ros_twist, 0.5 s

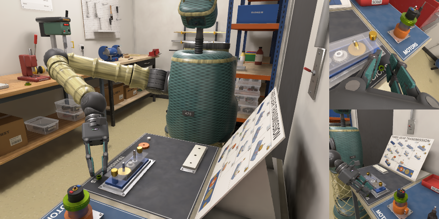R 736 -130 39, 60 46 -65, 62 -78 1, 24. Camera 1208 270 429, -88 -35 -32, -37 93 1

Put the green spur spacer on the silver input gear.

twist: {linear: {x: 0.000, y: -0.001, z: -0.013}, angular: {x: 0.00, y: 0.00, z: 0.00}}
gripper: {position: 0.024}
